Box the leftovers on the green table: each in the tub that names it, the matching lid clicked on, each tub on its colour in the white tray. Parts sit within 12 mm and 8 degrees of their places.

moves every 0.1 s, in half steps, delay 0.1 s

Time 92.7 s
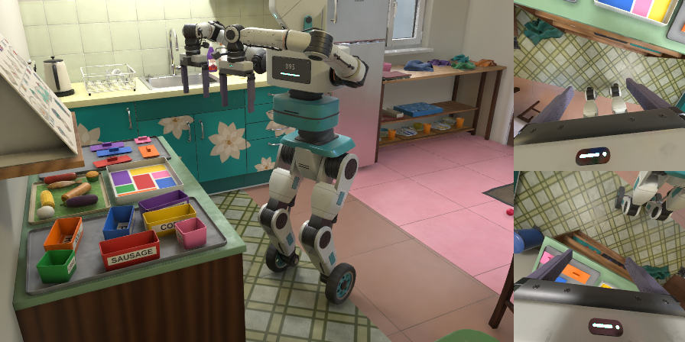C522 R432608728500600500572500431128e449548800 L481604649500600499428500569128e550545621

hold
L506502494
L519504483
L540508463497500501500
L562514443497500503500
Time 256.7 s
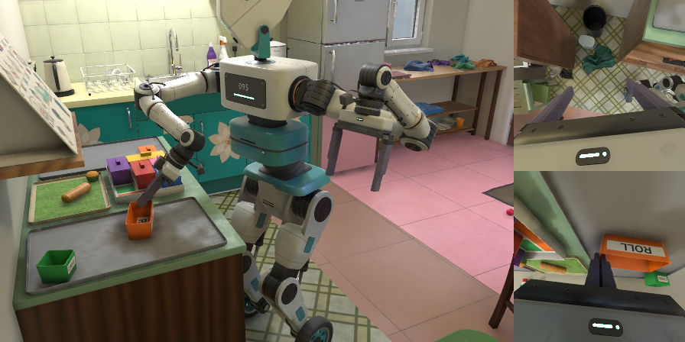C522 R404656558434574488517499401003e404586623 L558616504481596482432500574128e616600552

hold
hold
hold
R501496498
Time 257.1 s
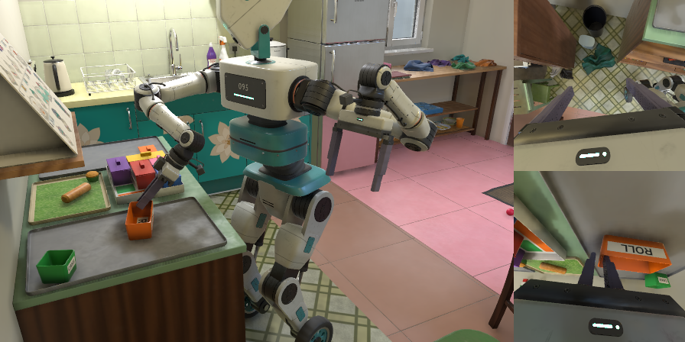C522 R404657559434574489517500401019e404586623 L558616504481597482432500574128e616600552

R501482498
R498466501498500499500e494486507
R486452513489508495500e480482526
R475450524478518490500e466482549
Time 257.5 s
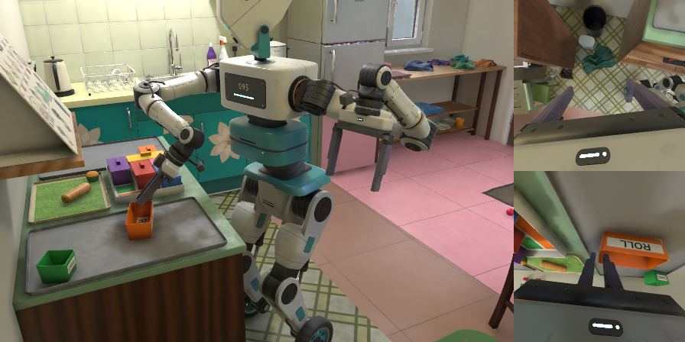C522 R404653559434574488517499401019e404584624 L558616504481596482432500574128e616600552

R460464539467528484500e454498576
R449482550458536480529e449512600
R439492556455542475500e454512612
R436494557458542474500
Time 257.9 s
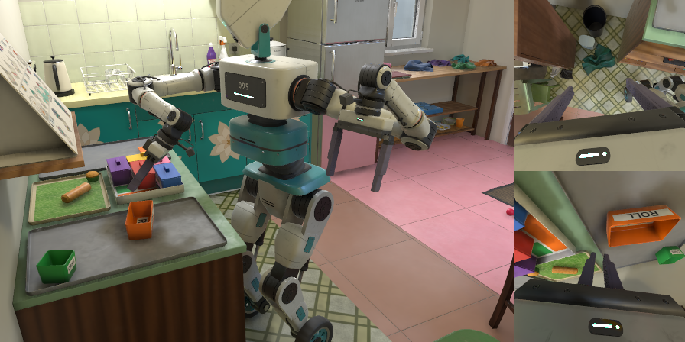C522 R396645566440578482496475403019e394583640 L558616504481596482432500574128e616600552

R441496556459542474500
R443498555459544474500
R443500555463544471500
R443500555463544469500
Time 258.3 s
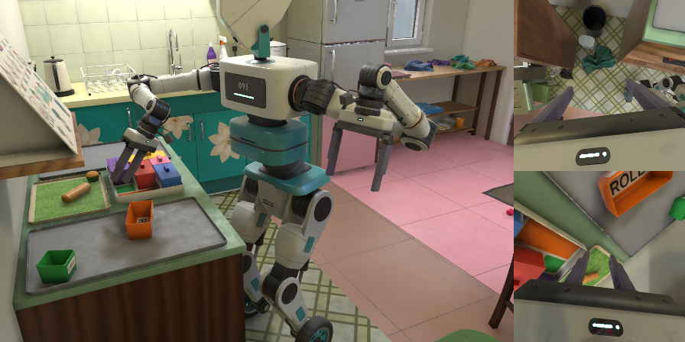C522 R383644579449582475459451423048e388586665 L558616504481596482432500574128e616600552

R443500555465544469500
R443500555466544467500
R443502557468546466500
R441504556470546467500
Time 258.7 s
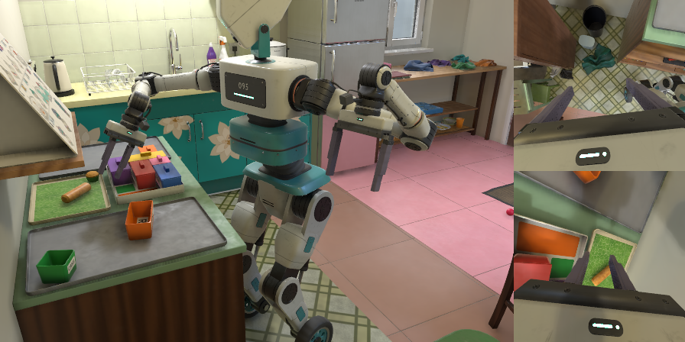C522 R371644591460586467426449457048e390587688 L558616504481596482432500574128e616600552

R439506554472546465500
R438508549473546463500
R437508538473546461500
R436508530475544462500
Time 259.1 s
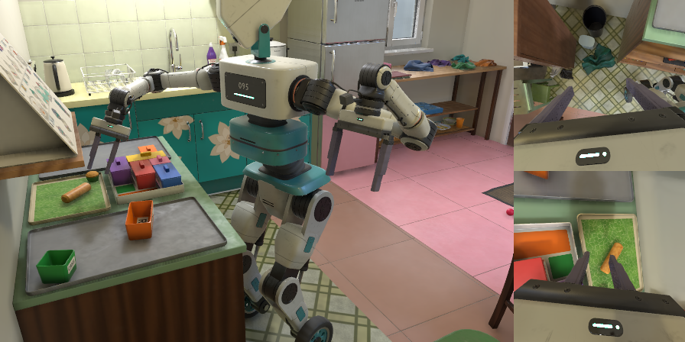C522 R357645602471587460406467497048e395587702 L558616504481596482432500574128e616600552

R436510513481540465500
R437508501486536469500
R452508493491524481500
R469504491496510493500
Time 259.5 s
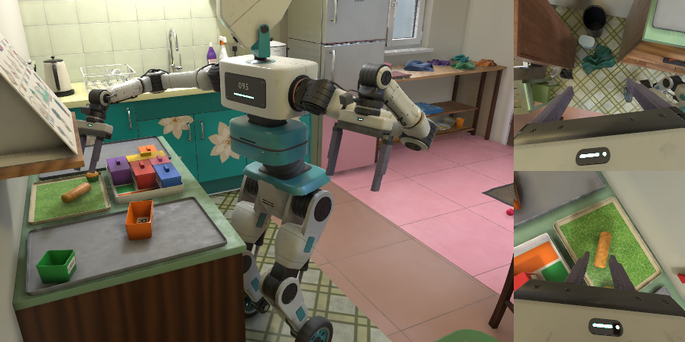C522 R343647606482587454405496530048e395588701 L558616504481596482432500574128e616600552

R485502494499502498500
hold
R500500500
hold
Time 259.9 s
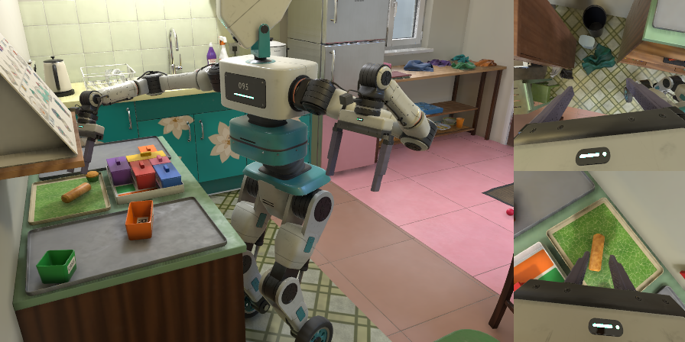C522 R339648605483587453406501535048e394589698 L558616504481597482432500574128e616600552

hold
hold
hold
R501514496e499496498
R503528490
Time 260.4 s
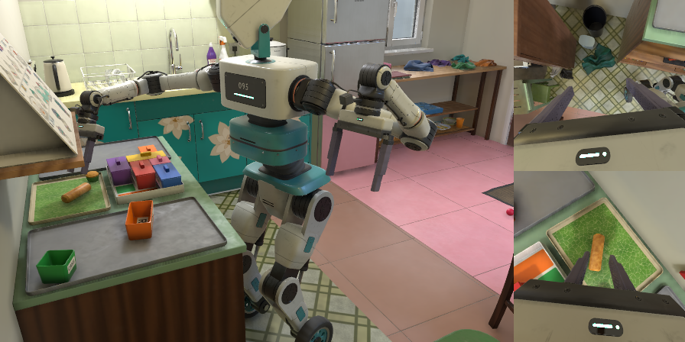C522 R339648605483587453406500534048e394589698 L558616504481597482432500574128e616600552

R502536484
R501542482
R496550476
R491552473500500500497
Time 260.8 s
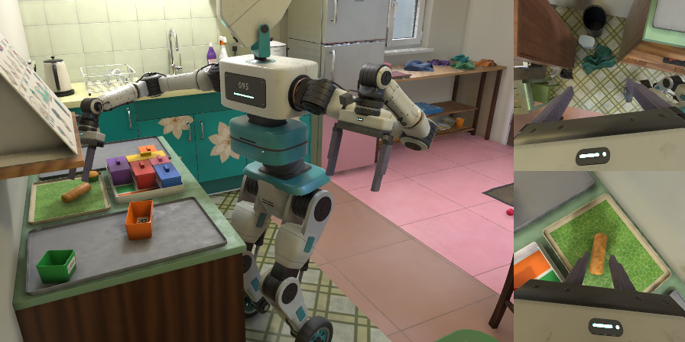C522 R340655602483587453406500534048e393591696 L558616504481596482432500574128e616600552

R493540479500500500496
R495522488
hold
hold
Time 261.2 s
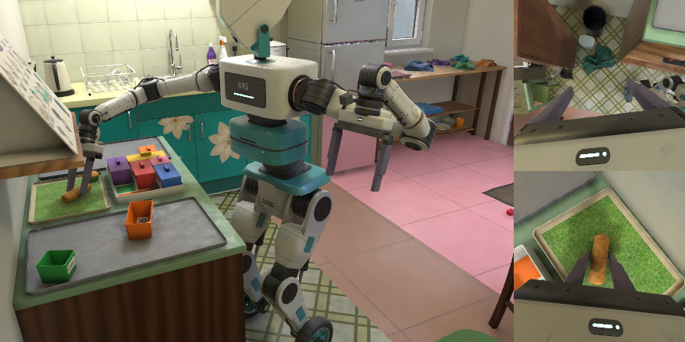C522 R338664597483587453406500534046e392594690 L558616504481597482432500574128e616600552

R500500500499500502497
hold
R500500500500500500497
hold
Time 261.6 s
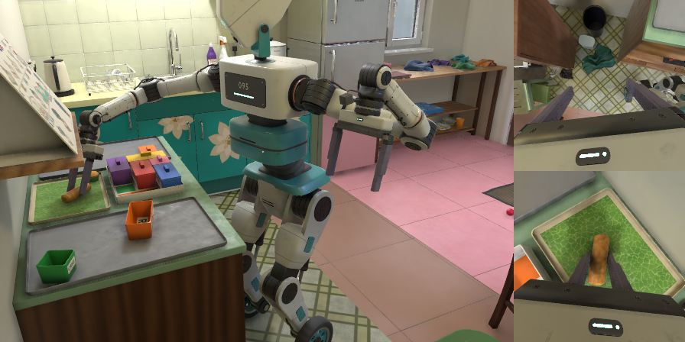C522 R338664597482586453406500534041e392594690 L558616504481597482432500574128e616600552

R500500500500500500497
hold
hold
R500500500500500500497
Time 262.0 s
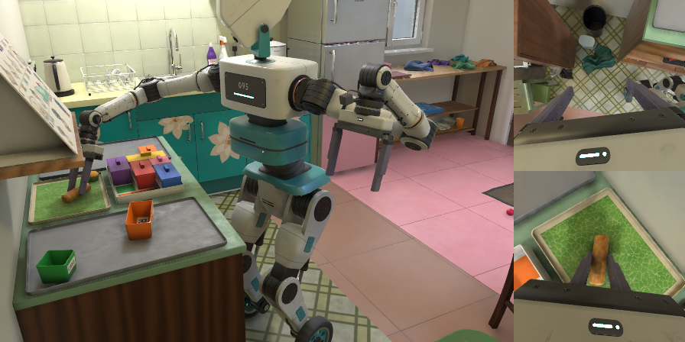C522 R338664597482586453406500534035e392594690 L558616504481597482432500574128e616600552

hold
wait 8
R500482500
R501462502
R510434509500498500500
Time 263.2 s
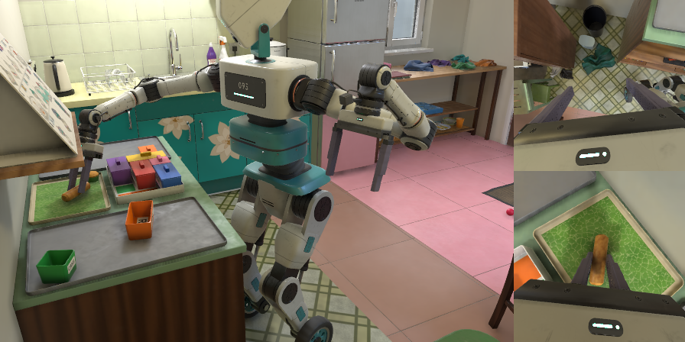C522 R338662597482586453406500534033e392594691 L558616504481597482432500574128e616600552

R526420520500494500500
R559430535502488501500
R592450542502482501500
R610470514502480499500
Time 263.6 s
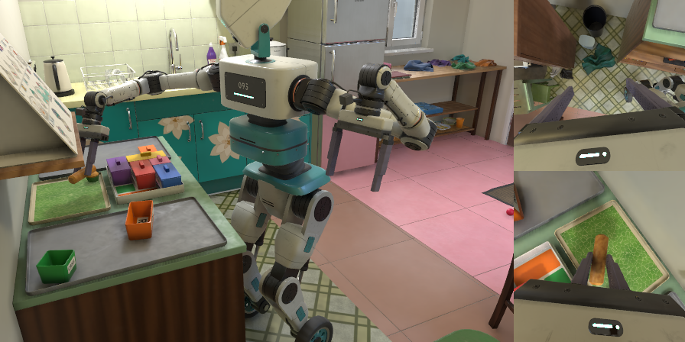C522 R347647603485587453404499528033e394588698 L558616504481597482432500574128e616600552

R614486472504480499500
R601498429504480499500
R585502403503480497500
R570502391503482497500e469514404
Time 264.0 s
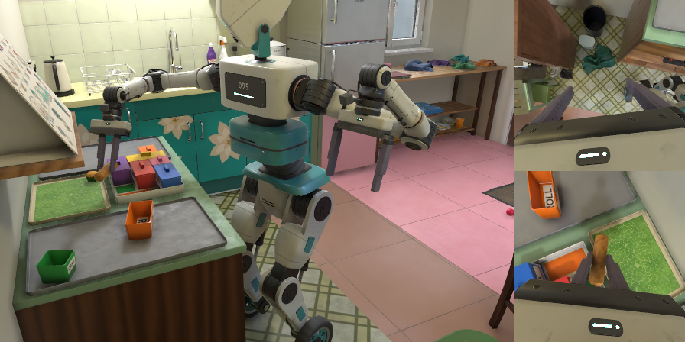C522 R370644595492588453401498514033e395587701 L558616504481597482432500574128e616600552

R559500386502482499500e473510395
R556496383502480501500e481506384
R551496384502480501500
R551496384502482499500
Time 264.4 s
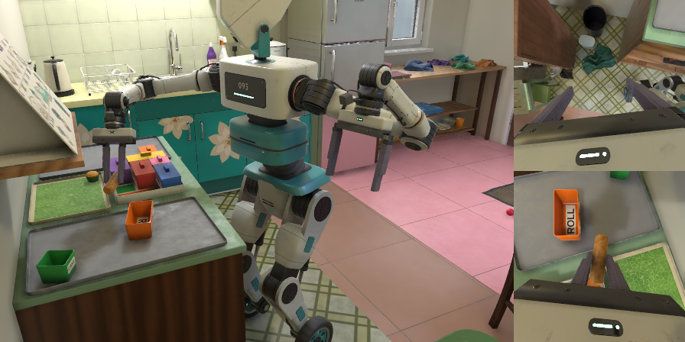C522 R383644569499589455400499499033e389590678 L558616504481597482432500574128e616600552

R555496387502482499500
R553496392500484500500
R547498405500486500500
R532498432500490500500
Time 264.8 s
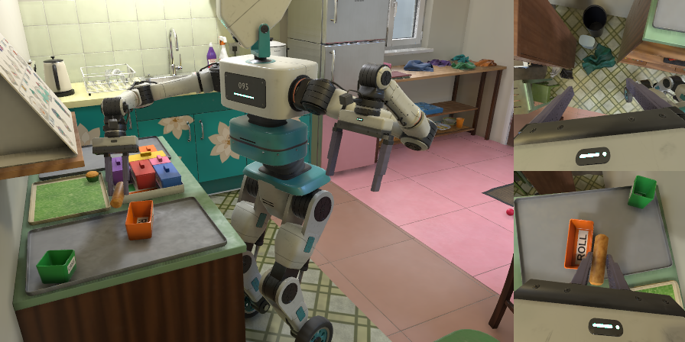C522 R395643545506590457401500487033e391590652 L558616504481597482432500574128e616600552

R518498459
R507498483
R502498494
hold
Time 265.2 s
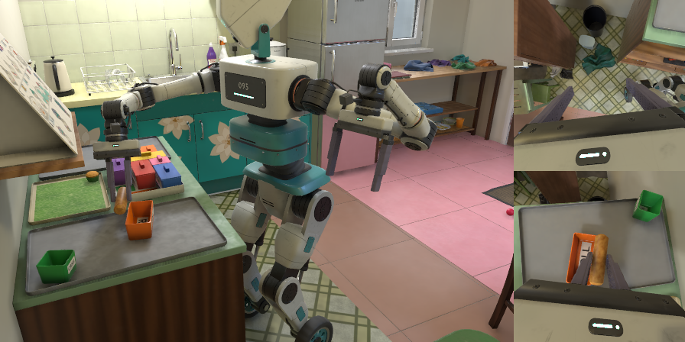C522 R398643538507590457401500483033e394590641 L558616504481597482432500574128e616600552

hold
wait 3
R513506504
R531514507
R547526511
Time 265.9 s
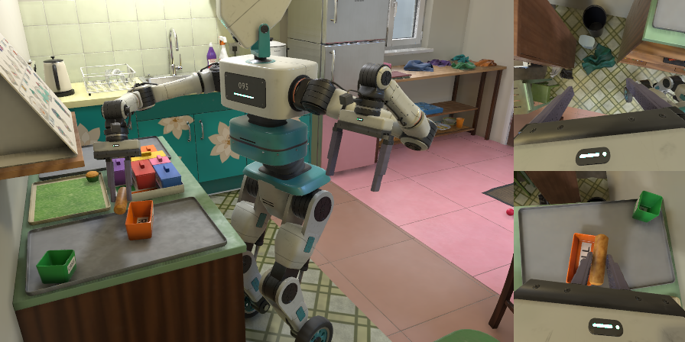C522 R399643538507590457401500483033e394590642 L558616504481597482432500574128e616600552

R553536513
R539544509
R520546503
R508548502
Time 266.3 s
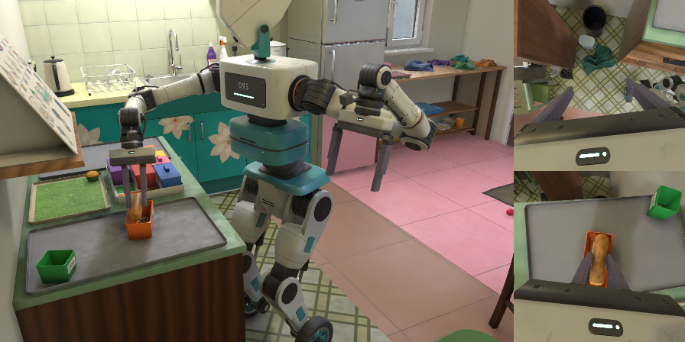C522 R409651540507590457401500484033e394594643 L558616504481596482432500574128e616600552

R502546501
R500534500
R498522499500500500503
R498512499
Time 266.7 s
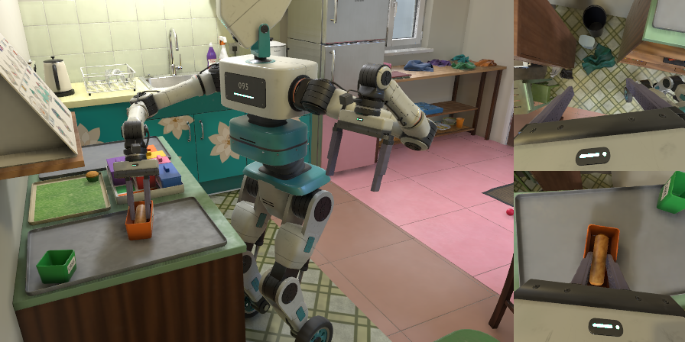C522 R410660540507590457401500483033e395598644 L558616504481597482432500574128e616600552

R500504500
hold
hold
hold
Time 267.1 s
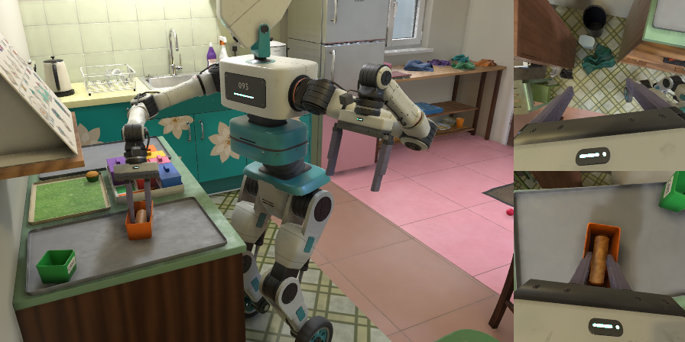C522 R410662540507590457401500483036e396599643 L558616504481596482432500574128e616600552

hold
hold
R500482500
R500464500
R499446502
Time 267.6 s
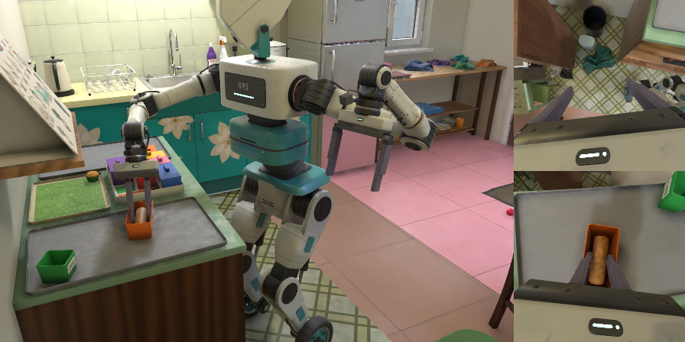C522 R410659540507590457401500484037e395599644 L558616504481597482432500574128e616600552

R497440510
R492444542504498501500
R486454581508496502492
R480470609510496503500
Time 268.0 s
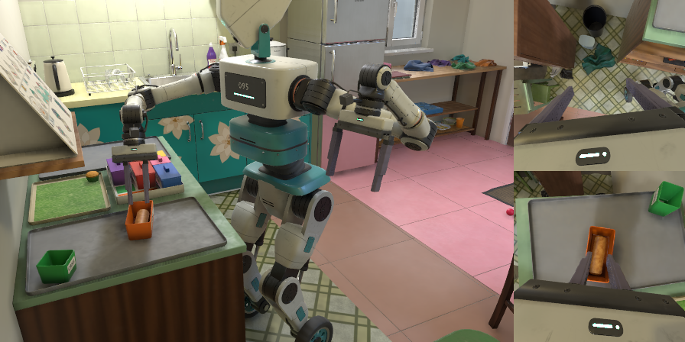C522 R408647546507591459402499483036e393593647 L558616504481597482432500574128e616600552

R477486625510494503500e479476598
R478496631510494503500e486482608
R479500633512494503500e495488613
R480502631512496503500e505488609
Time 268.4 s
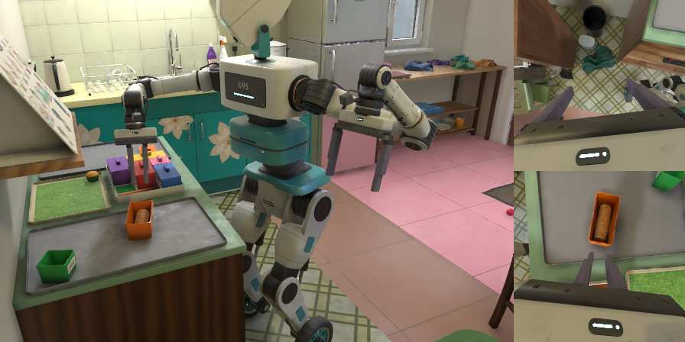C522 R404644573505593464402498479028e388588668 L558616504481596482432500574128e616600552

R478500631512496501500e513482610
R476500630512494501500
R477500633512494503500
R477500633512494503500
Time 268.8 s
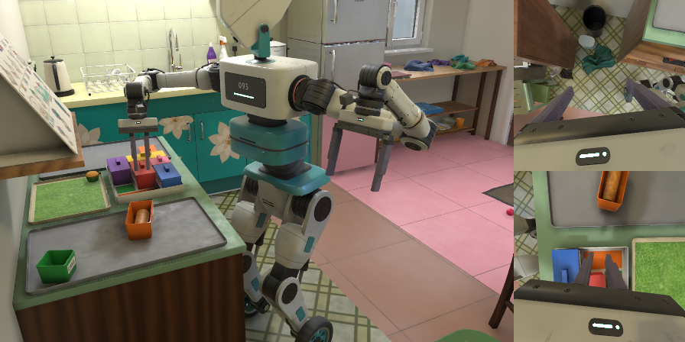C522 R399643601504596472403497476028e391585692 L558616504481597482432500574128e616600552

R476500630512494501500
R475500632512494501500
R475500632512494501500
R476500630512494503500
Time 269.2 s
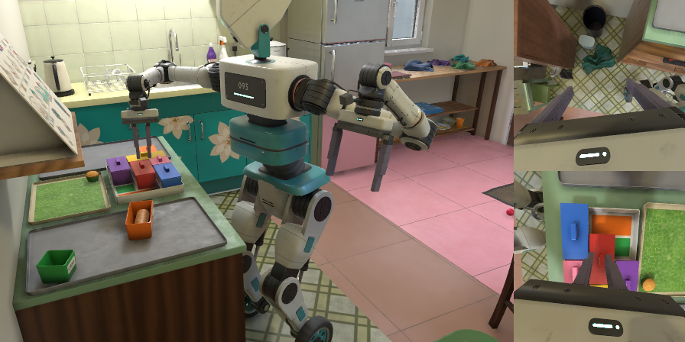C522 R394643630503598479404497471028e402581716 L558616504481597482432500574128e616600552

R474502630512494503500
R474504630512496501500
R474506630512496501500e576482557
R474508630512494503500
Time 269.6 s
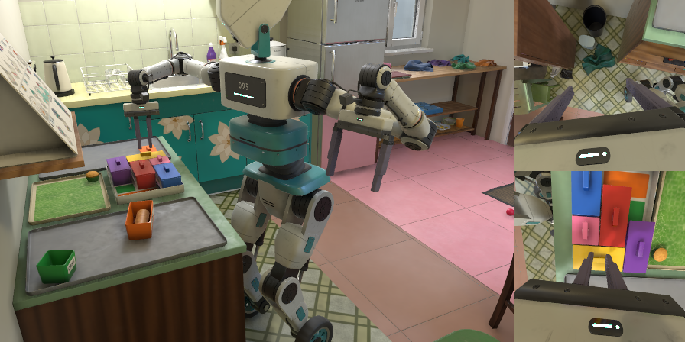C522 R388644658502599487405498467028e419575733 L558616504481596482432500574128e616600552

R473510627512494503500
R473512627514494502500
R473512627512494501500e550486520
R475512620510496501500e543490516
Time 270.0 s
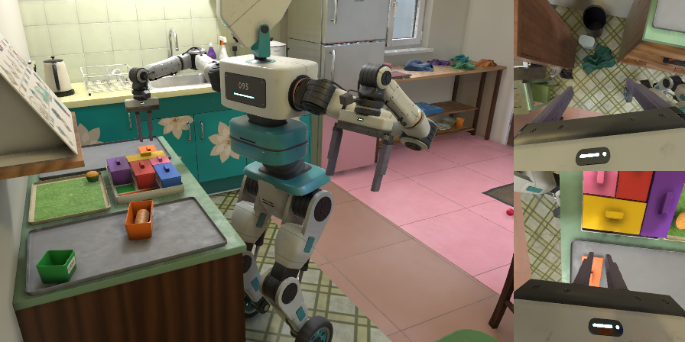C522 R382646687501600495407499463028e434571741 L558616504481596482432500574128e616600552

R477512606508496502500e534494512
R483508574506498502500e519494505
R490504543504500501500e510498503
R497502518
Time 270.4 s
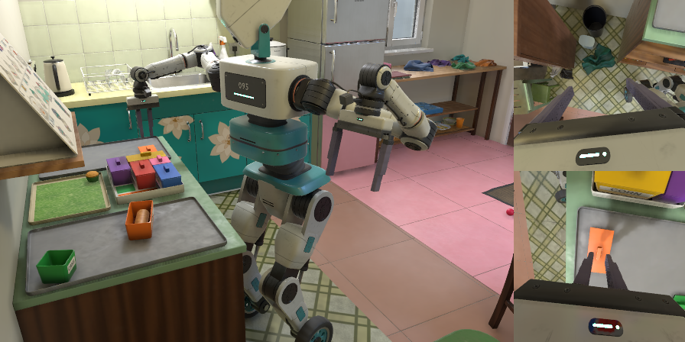C522 R378648706500600499408500461028e442569744 L558616504481596482432500574128e616600552

hold
hold
hold
hold
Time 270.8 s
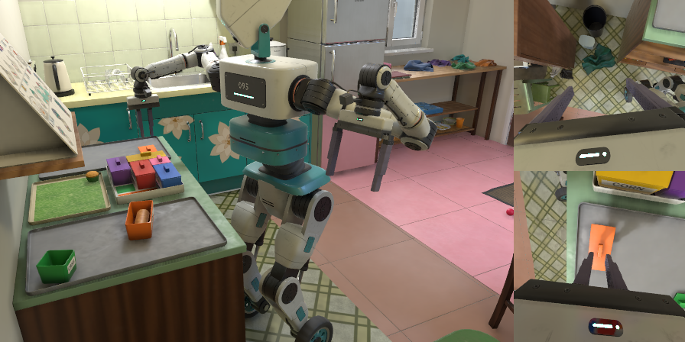C522 R378648708500600500408500461028e443569744 L558616504481597482432500574128e616600552

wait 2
R498514499
R498528499
R498536501
R498538501
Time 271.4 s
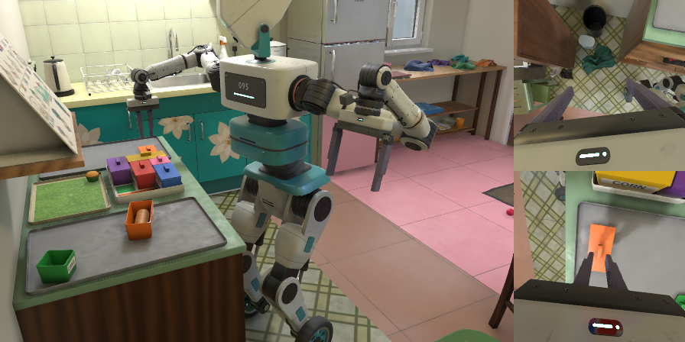C522 R378651708500600500408500461028e442569744 L558616504481597482432500574128e616600552

R498544499
R500548500
R500540500
R500526500
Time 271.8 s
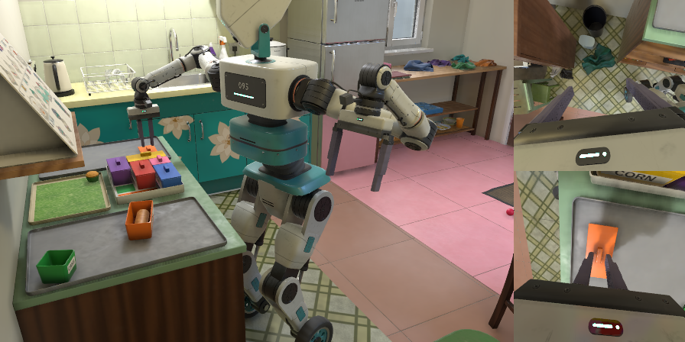C522 R377661708500600500408500461028e439569743 L558616504481597482432500574128e616600552

R500512500
hold
R500500500500498500500
R500500500500498500472
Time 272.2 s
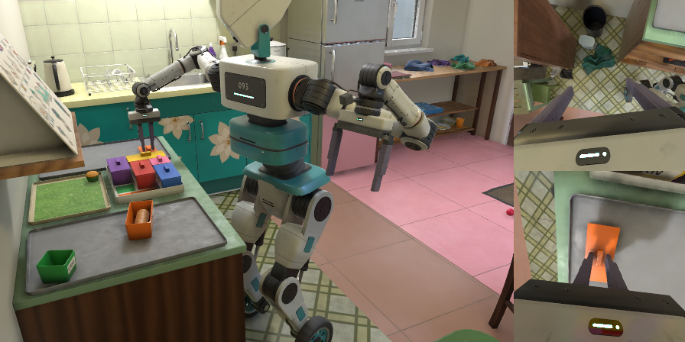C522 R377664708500600500408500461028e438570743 L558616504481596482432500574128e616600552

hold
hold
hold
hold
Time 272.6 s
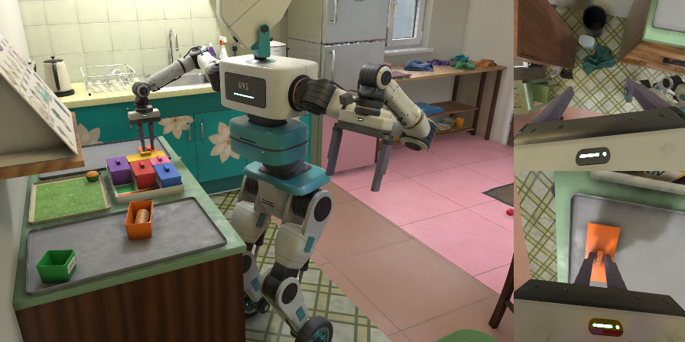C522 R377664708500600500408500460016e438570743 L558616504481597482432500574128e616600552

hold
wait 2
R500482500e509508505
R501460496e515504506
R503434482500502500500e510496503
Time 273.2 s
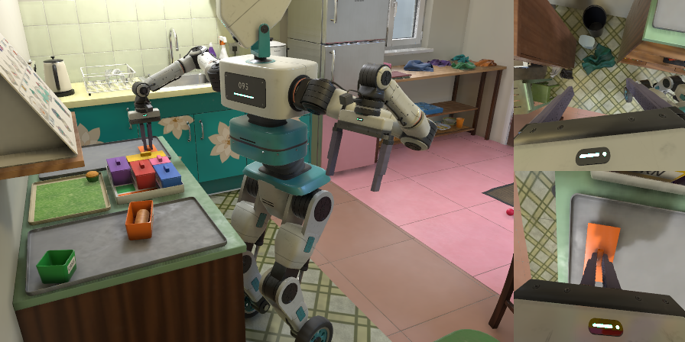C522 R377663708500600500408500461013e439570743 L558616504481597482432500574128e616600552

R504416462e502498501
R510422428500504500500
R514442398500506500500
R516462382501506498500
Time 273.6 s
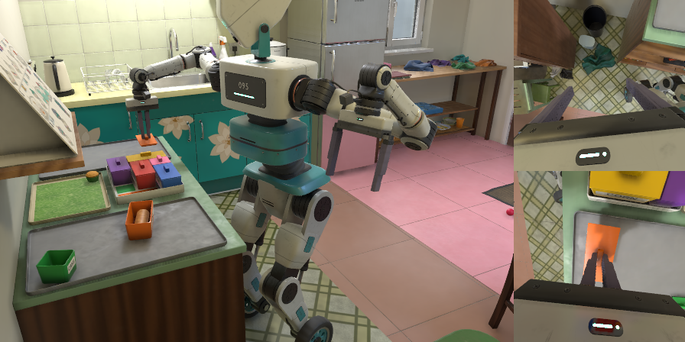C522 R378647699499600500407499462013e439570743 L558616504481596482432500574128e616600552

R516474376501504498500
R516482376498504499500
R517488374498506499500
R519494374498506499500
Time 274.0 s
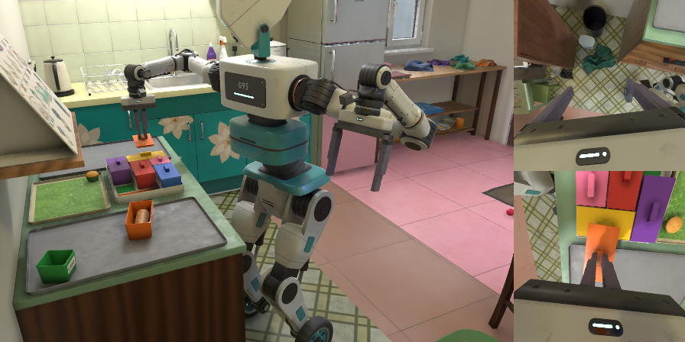C522 R382640673500600501406500466013e423573735 L558616504481597482432500574128e616600552

R517498374500506500500
R517500374500506500500
R517502374498506499500e425528398
R517502374498506501500e436518395
